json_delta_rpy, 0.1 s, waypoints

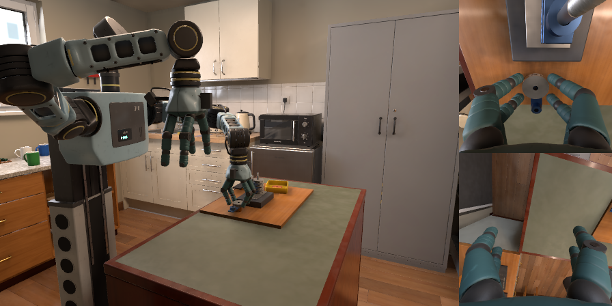R 481 -339 1144, 0 0 -100, 0 100 0, 112, tips 19 -66 131, 19 66 131, -19 66 131, -19 -66 131. L 485 69 905, 0 0 -100, 97 -23 0, 36, tips 19 26 131, 19 -26 131, -19 -27 131, -19 27 131. Base. Camera 730 -905 1253, -27 95 -18, 96 27 -1

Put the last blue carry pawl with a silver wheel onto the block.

{"right": {"position": {"x": -0.6, "y": 0.5, "z": 0.5}, "rotation": {"roll": -0.1, "pitch": -0.1, "yaw": 0.0}}, "left": {"position": {"x": -0.1, "y": -0.1, "z": -2.0}, "rotation": {"roll": 0.0, "pitch": -0.1, "yaw": 0.0}, "grip": 0.20, "thumb": {"thumb_x": 0.0, "thumb_y": -6.8, "thumb_z": 0.0}, "index": {"index_x": 0.0, "index_y": 7.7, "index_z": 0.0}, "middle": {"middle_x": 0.0, "middle_y": 6.3, "middle_z": 0.0}, "ring": {"ring_x": 0.0, "ring_y": -6.4, "ring_z": 0.0}}, "base": {"forward": 0.2, "left": -0.2, "turn_left": 0.0}}
